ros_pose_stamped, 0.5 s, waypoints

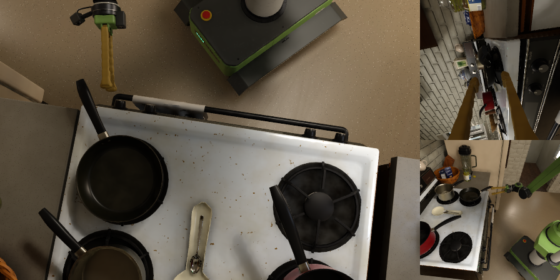R 716 174 73, 56 82 -15, -4 -15 -99, 55. Camera 680 538 1083, -8 -11 -99, -81 59 0
pose: {position: {x: 0.7158, y: 0.1740, z: 0.0726}, orientation: {x: -0.729, y: 0.203, z: -0.210, w: 0.618}}
gripper: {position: 0.0555}

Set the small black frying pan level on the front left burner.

pose: {position: {x: 0.7732, y: 0.2065, z: 0.0717}, orientation: {x: -0.729, y: 0.203, z: -0.210, w: 0.619}}
gripper: {position: 0.0475}
